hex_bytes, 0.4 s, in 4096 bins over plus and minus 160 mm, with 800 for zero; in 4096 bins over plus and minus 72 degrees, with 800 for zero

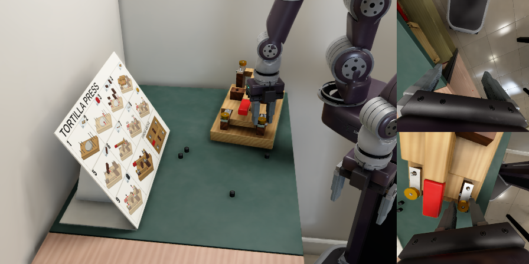R 179 651 1039, 0 100 0, 98 0 18, 32. L 343 648 676, 0 100 0, 73 0 -68, 94. Base. Camera 1602, 0 56 83, 100 1 0

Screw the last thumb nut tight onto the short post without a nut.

8008008007FE7FF7E7A87800800800800800800000800800800
